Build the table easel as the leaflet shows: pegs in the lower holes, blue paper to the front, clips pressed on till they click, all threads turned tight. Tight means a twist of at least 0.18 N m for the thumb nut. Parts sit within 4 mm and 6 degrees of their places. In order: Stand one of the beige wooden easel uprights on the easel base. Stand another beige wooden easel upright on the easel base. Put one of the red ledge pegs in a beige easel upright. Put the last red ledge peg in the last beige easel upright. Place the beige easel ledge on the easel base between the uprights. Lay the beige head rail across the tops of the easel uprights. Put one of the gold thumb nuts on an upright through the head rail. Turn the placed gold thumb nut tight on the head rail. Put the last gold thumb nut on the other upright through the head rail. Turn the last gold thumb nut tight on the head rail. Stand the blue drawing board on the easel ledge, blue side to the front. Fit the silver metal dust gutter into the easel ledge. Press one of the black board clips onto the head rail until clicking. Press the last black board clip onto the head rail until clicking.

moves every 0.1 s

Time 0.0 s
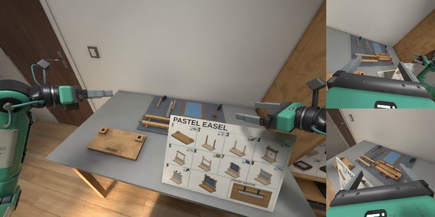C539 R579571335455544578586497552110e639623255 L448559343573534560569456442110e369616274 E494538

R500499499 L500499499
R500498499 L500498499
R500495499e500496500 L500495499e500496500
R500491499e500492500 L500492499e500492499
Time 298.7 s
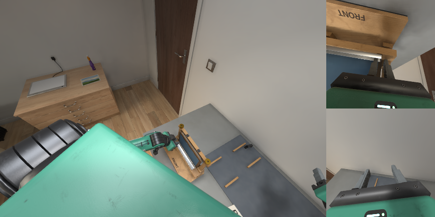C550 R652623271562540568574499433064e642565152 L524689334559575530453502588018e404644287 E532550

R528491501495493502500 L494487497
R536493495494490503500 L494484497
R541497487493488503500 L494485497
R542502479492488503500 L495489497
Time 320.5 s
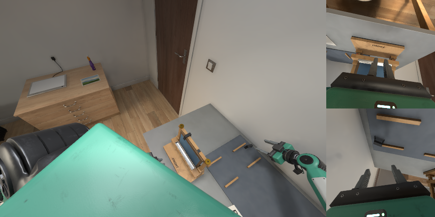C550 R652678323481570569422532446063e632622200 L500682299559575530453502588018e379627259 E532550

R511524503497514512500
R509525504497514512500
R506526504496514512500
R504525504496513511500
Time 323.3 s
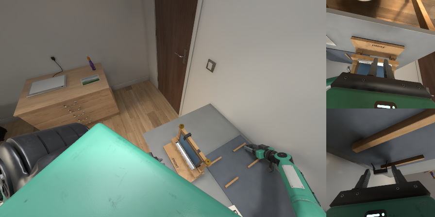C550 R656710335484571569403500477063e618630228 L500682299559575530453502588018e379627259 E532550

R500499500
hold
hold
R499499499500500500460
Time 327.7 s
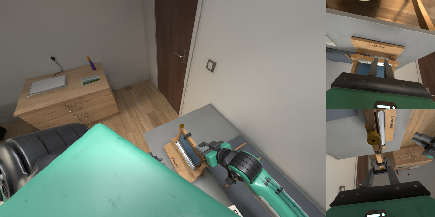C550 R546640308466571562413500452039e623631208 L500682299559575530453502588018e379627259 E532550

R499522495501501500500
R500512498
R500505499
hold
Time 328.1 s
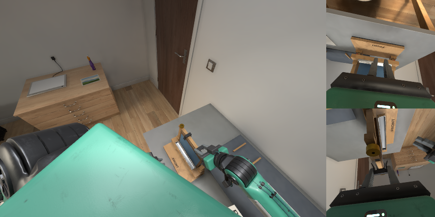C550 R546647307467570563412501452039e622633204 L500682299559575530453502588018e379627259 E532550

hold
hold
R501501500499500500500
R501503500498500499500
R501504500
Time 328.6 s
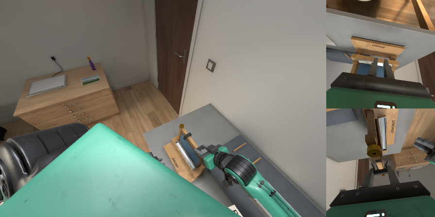C550 R546648307467571562412500452039e622632204 L500682299559575530453502588018e379627259 E532550

R501504500498500499500
R501505499
R500506499
R500509499
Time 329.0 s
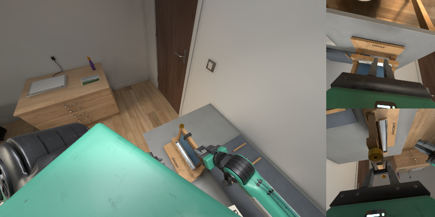C550 R547651307467573560412500452039e621633204 L500682299559575530453502588018e379627259 E532550

R501510499
R501510499
R500510499
R500510499
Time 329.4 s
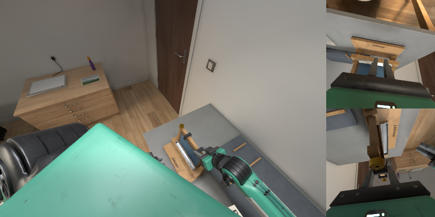C550 R547656307467573560412500452039e621633203 L500682299559575530453502588018e379627259 E532550

R500509499
R500509499500500500500
R500511499
hold
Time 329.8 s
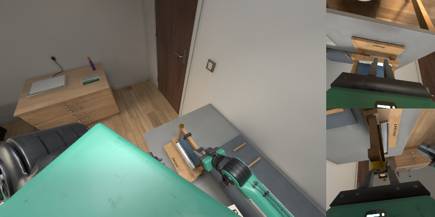C550 R547656308467571562412501452039e621633202 L500682299559575530453502588018e379627260 E532550

hold
R500507499
R500504499
R500500499
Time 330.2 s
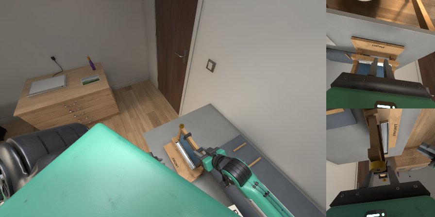C550 R547656307467571562412501452039e621633201 L500682299559575530453502588018e379627260 E532550

R500497499
hold
hold
R499497498
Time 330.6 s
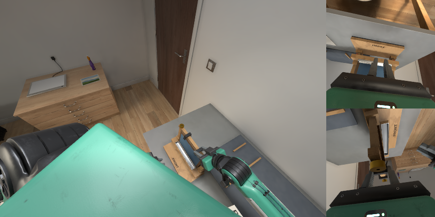C550 R547656307467572561412501452039e620633202 L500681299559575530453502588018e379627259 E532550

hold
R500497498499500500523
hold
hold
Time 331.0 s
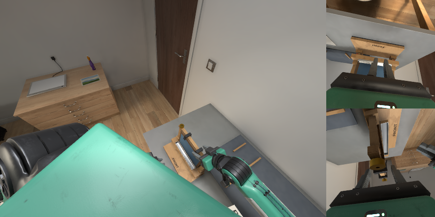C550 R547655307467572561412500452062e621633202 L500682299559575530453502588018e379627259 E532550

hold
hold
R500498498
R501495495
R504490491
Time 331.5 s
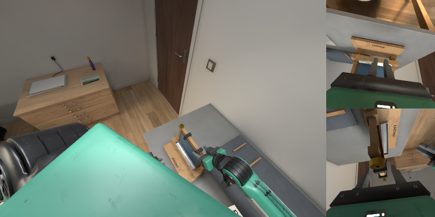C550 R547655306467573560412500452062e621633202 L500682299559575530453502588018e379627259 E532550

R506486488
R512482488502500498500
R518479490504500496500
R524480497506500494500
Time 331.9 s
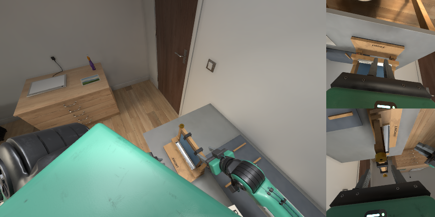C550 R553647302469572562412504452062e626628198 L500682299559575530453502588018e379627259 E532550

R530484505507500491500
R535492512509501488500
R538499517510501486500
R538506517509500485500
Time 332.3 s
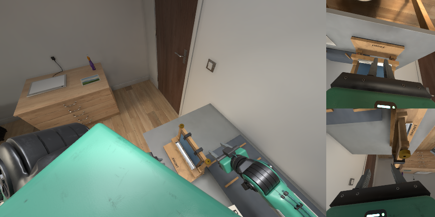C550 R567644307482568571414524455062e631623194 L500682299559575530453502588018e379627259 E532550

R538510516508500484500
R538513512507501483500
R539515509506501483500
R540517505504501483500
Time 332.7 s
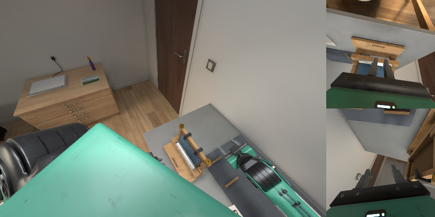C550 R584649313498562578423549459062e633620191 L500682299559575530453502588018e379627259 E532550

R539517502503500483500
R535516499503500484500
R529514498502500487500
R520510498501500490500
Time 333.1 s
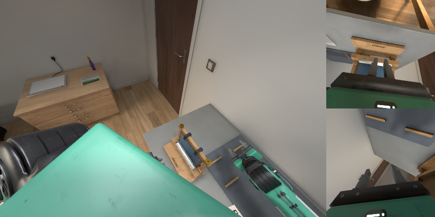C550 R599657313512558581437567461062e634618186 L500682299559575530453502588018e379627259 E532550

R512506498501501494500
R505503498
R501500499500500499500
hold
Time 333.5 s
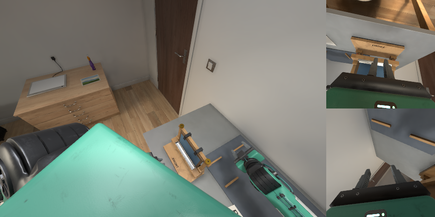C550 R603659313515557581441571462062e633618185 L500682299559575530453502588018e379627259 E532550

hold
L500499499500500500540
L499499499500500500540
L499499499500500500540
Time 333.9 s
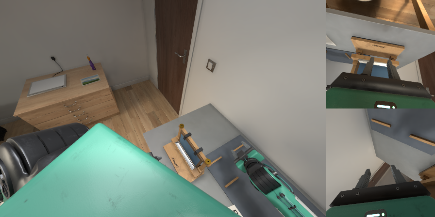C550 R603659313515557581441571461062e633618185 L500681299559575530453502588049e379627259 E532550

L499500500500500500524
hold
hold
hold
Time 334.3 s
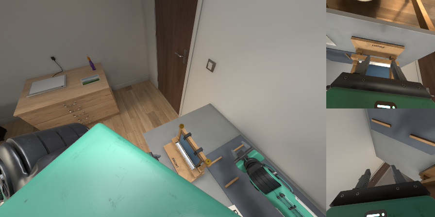C550 R603659313515557581441571461062e633618185 L500682299559575530453502588063e379627260 E532550

hold
hold
hold
hold
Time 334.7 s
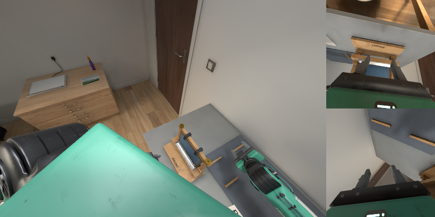C550 R603659313515557581441571461062e633618185 L500682299559575530453502588063e379627260 E532550

done
